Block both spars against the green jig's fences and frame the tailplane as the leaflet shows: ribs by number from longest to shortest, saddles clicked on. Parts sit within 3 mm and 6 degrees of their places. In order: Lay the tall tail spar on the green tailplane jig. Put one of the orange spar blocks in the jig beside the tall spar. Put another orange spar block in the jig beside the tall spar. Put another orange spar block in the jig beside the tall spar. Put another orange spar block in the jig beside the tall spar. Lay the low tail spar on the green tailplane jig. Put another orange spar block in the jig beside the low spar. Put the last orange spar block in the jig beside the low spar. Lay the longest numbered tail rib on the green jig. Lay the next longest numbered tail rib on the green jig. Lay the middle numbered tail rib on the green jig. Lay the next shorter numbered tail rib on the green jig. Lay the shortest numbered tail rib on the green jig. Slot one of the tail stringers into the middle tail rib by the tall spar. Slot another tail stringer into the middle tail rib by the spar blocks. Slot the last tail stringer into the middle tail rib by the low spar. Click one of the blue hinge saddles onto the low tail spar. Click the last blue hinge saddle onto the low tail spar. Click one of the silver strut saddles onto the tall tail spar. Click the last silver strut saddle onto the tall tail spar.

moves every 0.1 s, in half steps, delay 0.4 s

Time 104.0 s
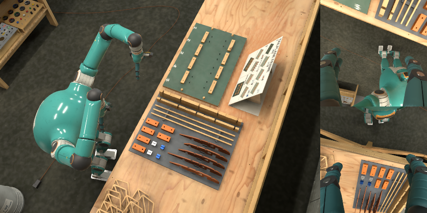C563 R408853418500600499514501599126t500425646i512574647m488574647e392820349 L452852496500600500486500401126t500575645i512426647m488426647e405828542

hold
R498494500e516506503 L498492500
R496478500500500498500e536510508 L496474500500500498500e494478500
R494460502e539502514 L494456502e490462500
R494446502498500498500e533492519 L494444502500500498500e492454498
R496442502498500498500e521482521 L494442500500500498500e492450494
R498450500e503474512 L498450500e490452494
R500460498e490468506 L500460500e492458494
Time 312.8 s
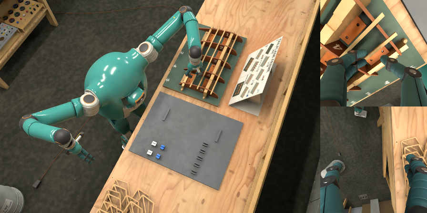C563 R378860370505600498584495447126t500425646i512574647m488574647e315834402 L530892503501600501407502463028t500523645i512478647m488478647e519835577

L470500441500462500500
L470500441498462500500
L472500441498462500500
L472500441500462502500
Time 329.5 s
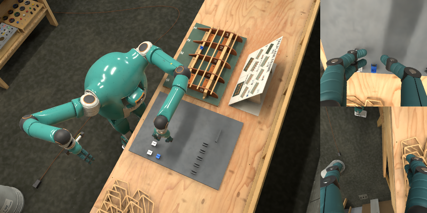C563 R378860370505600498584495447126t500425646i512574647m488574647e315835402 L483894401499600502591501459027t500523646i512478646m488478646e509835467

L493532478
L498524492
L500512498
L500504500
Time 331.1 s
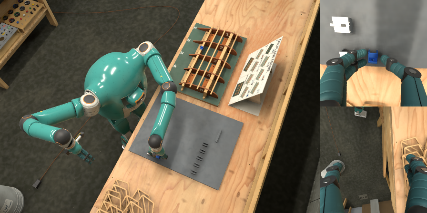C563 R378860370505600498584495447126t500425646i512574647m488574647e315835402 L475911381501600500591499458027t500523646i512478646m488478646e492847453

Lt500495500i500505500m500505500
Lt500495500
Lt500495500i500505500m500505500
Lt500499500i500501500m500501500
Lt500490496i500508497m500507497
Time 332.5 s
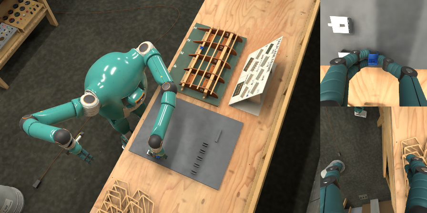C563 R378860370505600498584495447126t500425646i512574647m488574647e315835402 L475912381501600500591499458014t500515644i512484646m488484646e492848453

L502468504
L505456512
L517444531
L528440549
L537450566
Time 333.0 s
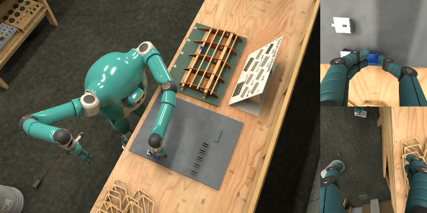C563 R378860370505600498584495447126t500425646i512574647m488574647e315835402 L475909381501600500591499458014t500515644i512484646m488484646e492847454

L541462576502500502500
L545472582
L546480586
L546486588e563476579
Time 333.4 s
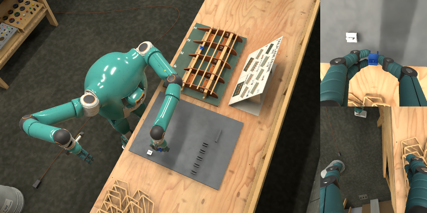C563 R378860370505600499584495447126t500425646i512574647m488574647e315835402 L480897389501600499591499458014t500515644i512484646m488484646e500839459

L548490590
L548494592502500502500
L548498594
L546498594
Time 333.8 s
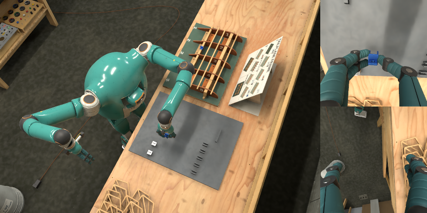C563 R378860370505600499584495447126t500425646i512574647m488574647e315835402 L489892408500600500591500458014t500515644i512484646m488484646e516833474

L544500596
L544500596
L544500596
L542500598502498502500
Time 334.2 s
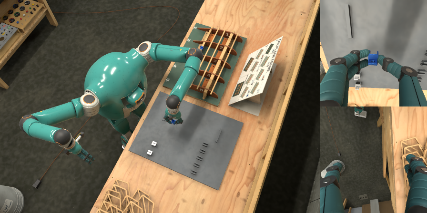C563 R378860370505600499584495447126t500425646i512574647m488574647e315835402 L499891428499600500591501458014t500515644i512484646m488484646e528830494

L540500600e507502608
L538500600e497500608
L536498600502500500500e490504606
L536500600e483510607
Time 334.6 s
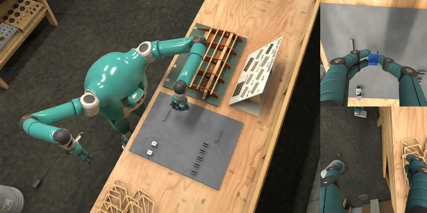C563 R378860370505600499584495447126t500425646i512574647m488574647e315835402 L507891447499600500591501458014t500515644i512484646m488484646e535830516

L536500600e473510611
L534502602502500502500
L532498601
L530500601
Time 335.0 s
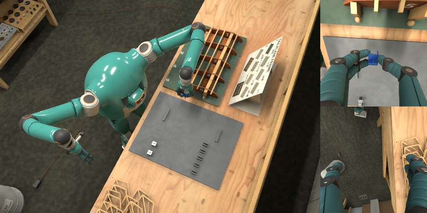C563 R378860370505600498584495447126t500425646i512574647m488574647e315835402 L516890472498600500591502458014t500515644i512484646m488484646e535831541

L528498601502500500500
L526500603
L526500601502500500500
L526502597e431520567
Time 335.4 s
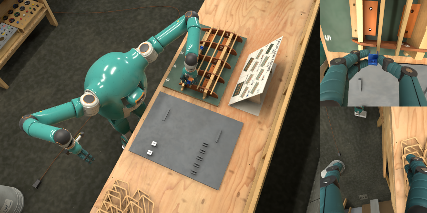C563 R378860370505600499584495447126t500425646i512574647m488574647e315834402 L522891492497600501591503459014t500515644i512484646m488484646e527834565

L524504591502500500500e436522557
L520508585
L517510577
L515518563
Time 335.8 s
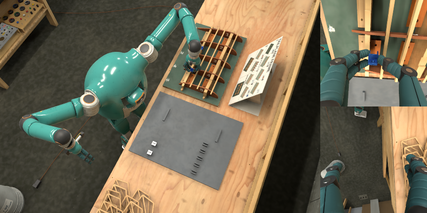C563 R378860370505600499584495447126t500425646i512574647m488574647e315834402 L529890517497600501591504458014t500515644i512484646m488484646e512836585

L512522547502500500500
L507524526
L504520510
L500512504t500477489i500522490
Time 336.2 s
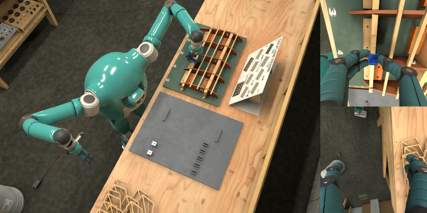C563 R378860370505600498584495447126t500425646i512574647m488574647e315835402 L532892533496600502591504458014t500515644i512484646m488484646e498840596

L500504500
hold
hold
L502504500
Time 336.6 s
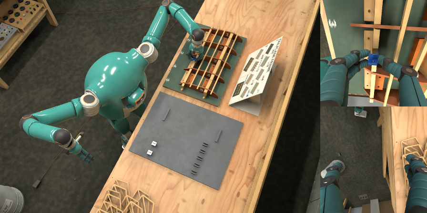C563 R378860370505600498584495447126t500425646i512574647m488574647e315835402 L534897540496600502591504458014t500515644i512484646m488484646e493841599

L504508500
L504510498
L504512498
L502514500
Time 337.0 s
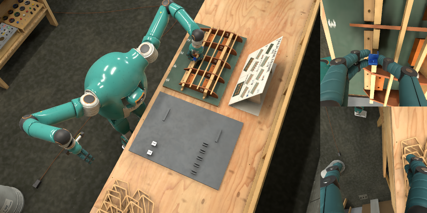C563 R378860370505600498584495447126t500425646i512574647m488574647e315835402 L534898540496600502591504458014t500515645i512484646m488484646e493841599

L500514500e502506500
L500514500e502508500
L500516500
L500518500
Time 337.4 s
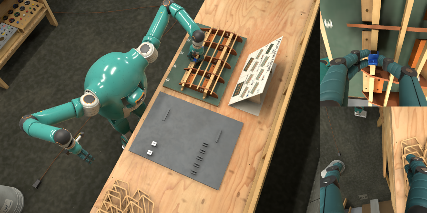C563 R378860370505600498584495447126t500425646i512574647m488574647e315835402 L535900540496600502591504458014t500515645i512484646m488484646e493840599

L500516500
L500518500
L502522500
L502520500t500475487i500520492m500520492
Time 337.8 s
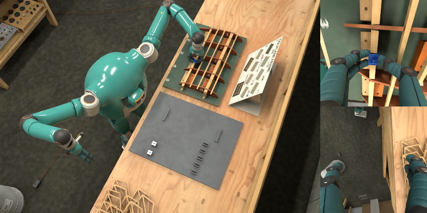C563 R378860370505600499585495447126t500425646i512574647m488574647e315835402 L535903540496600502591504458014t500515645i512484646m488484646e494841599

hold
L502514500
L500508502
L500504502
L500502500
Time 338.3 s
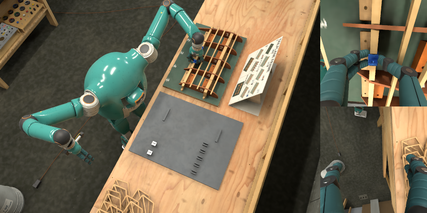C563 R378860369505600499584495447126t500425646i512574647m488574647e315835402 L535904540497600502591504458013t500515644i512484646m488484646e494841599

L500502500
hold
hold
L500500500
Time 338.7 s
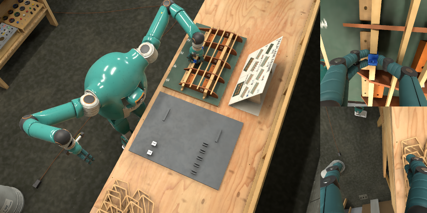C563 R378860369505600499584495447126t500425646i512574647m488574647e315835402 L535904540496600502591504458014t500515644i512484646m488484646e494841598

L502498500
hold
L500498500
hold
hold
